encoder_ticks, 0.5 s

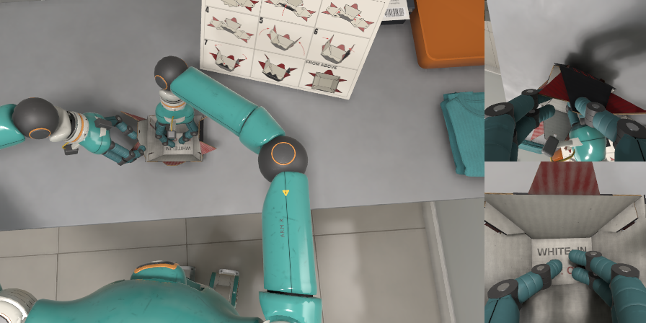R joints 106 24 -78 61 109 -91 -38, 487 41 839, -36 7 -93, -10 99 11, 8, tips 0 -12 143, 12 12 145, -12 15 144. L joints 112 82 -85 123 110 -53 -94, 442 116 950, 8 -48 -88, 91 40 -13, 24, tips 0 21 146, 12 -21 147, -12 -19 147. Torso joints 417. Base. Camera 242 -149 1772, 21 2 -98, 8 -100 0
3255,2318,1156,2738,3283,1014,1610,8,0,-12,143,12,12,145,-12,15,144,3324,2976,1081,3443,3297,1450,983,24,0,21,146,12,-21,147,-12,-19,147,417,0,0,2048

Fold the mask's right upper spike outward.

3250,2313,1149,2729,3277,1015,1610,14,0,-16,145,12,15,146,-12,15,146,3225,2967,1170,3357,3382,1396,453,23,0,21,146,12,-20,147,-12,-20,147,417,0,0,2048
